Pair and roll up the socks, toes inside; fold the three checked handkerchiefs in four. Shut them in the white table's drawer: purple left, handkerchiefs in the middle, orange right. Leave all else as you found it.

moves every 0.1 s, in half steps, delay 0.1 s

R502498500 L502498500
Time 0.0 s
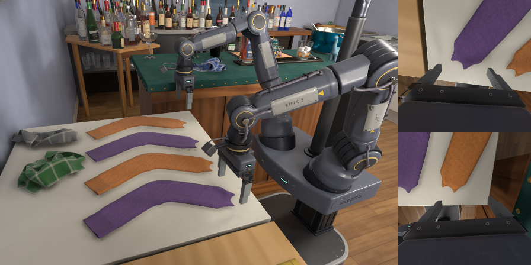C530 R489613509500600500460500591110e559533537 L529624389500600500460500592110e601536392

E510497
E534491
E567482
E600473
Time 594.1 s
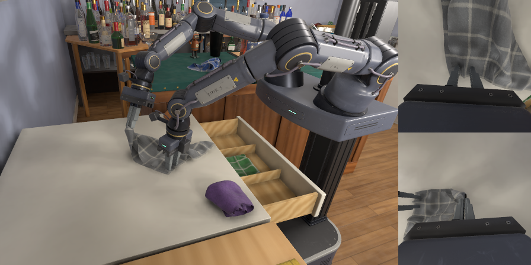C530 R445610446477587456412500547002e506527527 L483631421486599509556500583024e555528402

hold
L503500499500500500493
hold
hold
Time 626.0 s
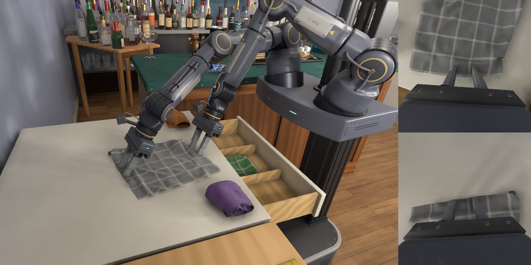C530 R446631412452584473450500587038e519547483 L502631443462588472441500581036e560510472

hold
hold
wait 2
R504502501500500500490 L502502501500502500490
R504502501500500500490 L502502501500502500490
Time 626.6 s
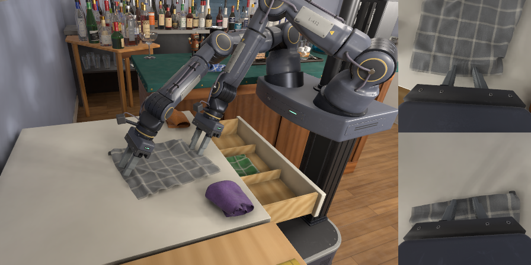C530 R446631412452584473450500587038e519547483 L503631443462588472441500581038e560510472

R504502501501500498490 L503502499500500500490
hold
hold
R504502501500500500503 L502502501500500500503
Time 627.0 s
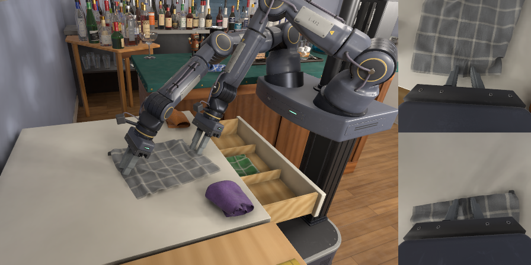C530 R446631412453584473450500587028e519547483 L502631443461588472441500581028e560510472

R504502501500500500496 L502502501500500500497
hold
hold
hold
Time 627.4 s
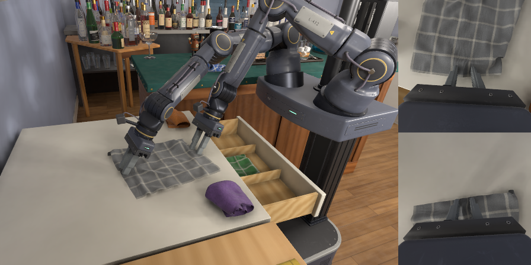C530 R446631412453584473450500587025e519547483 L502631443461588472441500581025e560510472

hold
hold
R504502501500500500492 L503502499501500498492
hold
hold
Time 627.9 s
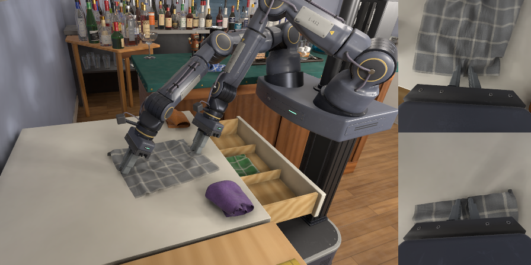C530 R446631412453584472450500587017e518547483 L502631443462588473441500581017e560509471

hold
R502502501500500500494 L504502500500502500494
hold
R504502501
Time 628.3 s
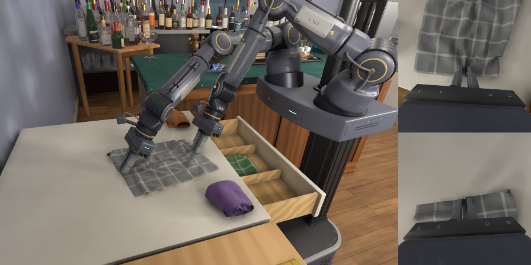C530 R446631412452584472450500587011e519547483 L503631443462588473442500581011e560509471

hold
R504502501503500499497 L503502499500500500496
R504502501503500499504
R504502501500500500500 L503502499498500499503
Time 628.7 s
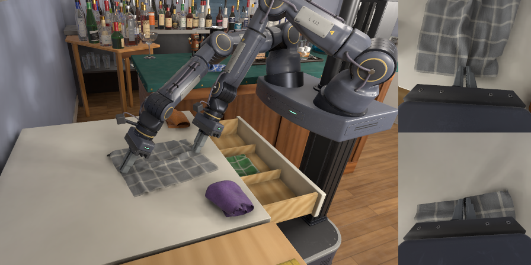C530 R446631412453584473450500587005e519548483 L503631443461588473442499581005e560510472

R504502501500500500503
R504502501500500500495 L502502501500500500495
hold
hold
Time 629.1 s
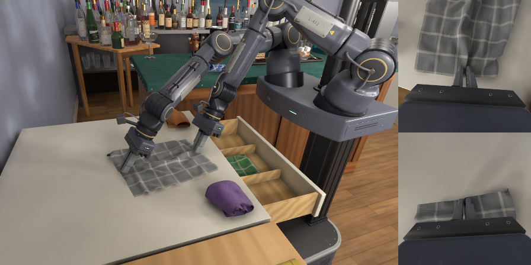C530 R446631412452584473450500587006e519547483 L502631443461588473442500581002e560510472

hold
hold
hold
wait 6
R504494501 L504494500501502498500
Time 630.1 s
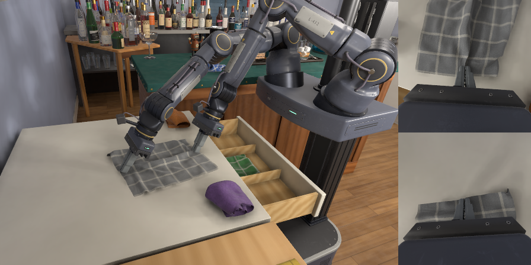C530 R446631412452584473450500587002e519547483 L502631443461588473442500581002e560510472

R506484502500502500500 L506484500501506498500
R507468498500504500500 L509472499501508498500
R510458497 L513462501501508498500
R514452497501502498500 L517454496501508496500
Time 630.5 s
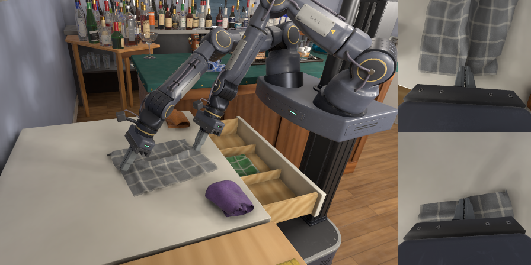C530 R447627412452584473452500588002e518542483 L504627443462589475445500584002e562504468

R519446496501504498500 L523448490501510496500
R523446491503504499500 L525448484503510497500
R523448490503504499500e504468500 L525448484503508497500e519446439
R523450490501504496500 L527448480501508496500e522448436
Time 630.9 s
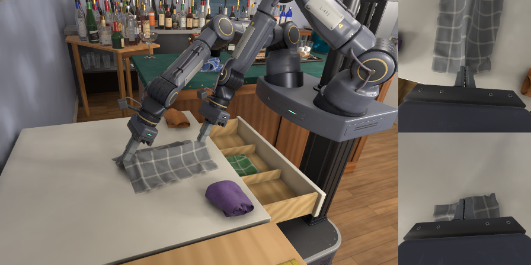C530 R450616410452584475454500589002e519532483 L508616441462590479451500587002e566491458

R524450488 L529450479501508496500e525452439
R525452486501502498500 L529454479501506496500e530456439
R525452486501504498500 L530454477501506498500e531460437
R524454488501504498500 L530456477501506498500e534462438
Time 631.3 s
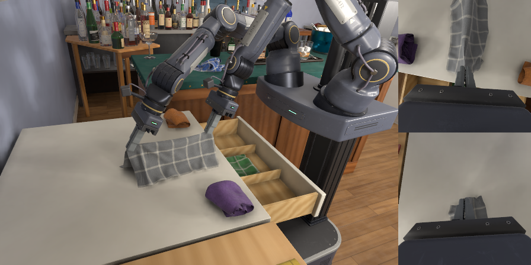C530 R455605408454586477456500590002e521525483 L514605436463591482456500590002e573481446

R525456486501504498500 L527456478501504498500e535466443
R525456486501504498500 L528458476501504496500e537470441
R525458484500504500500 L530460477501504496500e538472444
R528460483502504501500 L531460475501504498500e540474445
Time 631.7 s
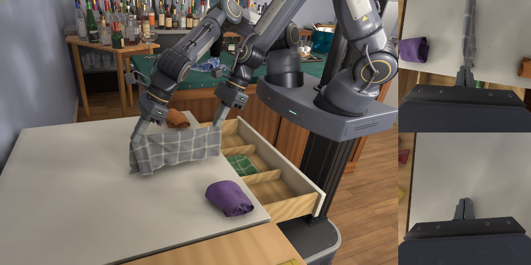C530 R460596404454586479459500591002e524519481 L520596431464592484459500591002e582474434

R526462482503504499500 L529462475501504498500e541478447
R520470486501504498500 L525472480e535486460
R516480491 L518480486501502498500
R508488497 L508490495
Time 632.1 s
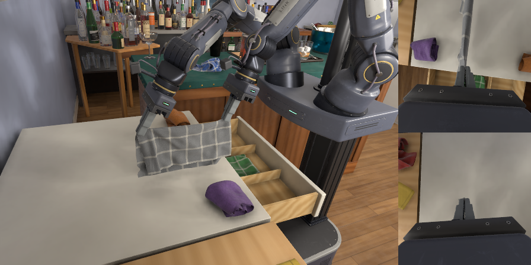C530 R465589401454587481461500592002e527517479 L525589426465593486461500592002e590470425

hold
hold
hold
hold
